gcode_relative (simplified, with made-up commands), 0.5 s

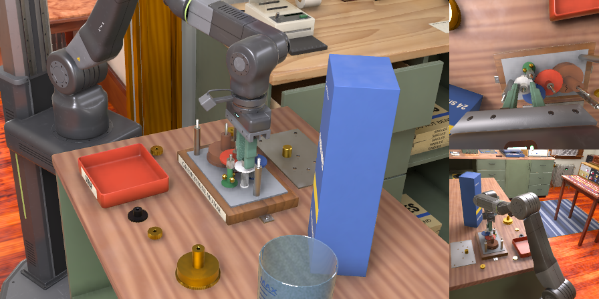R 670 -77 99, 0 0 -100, -89 45 0, 24. Base. Camera 1363 -1047 850, -52 68 -52, 78 63 3

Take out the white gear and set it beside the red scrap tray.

G91 G1 X0.3 Y-0.7 Z8.5 A0.0 B0.0 C0.0 S0.3
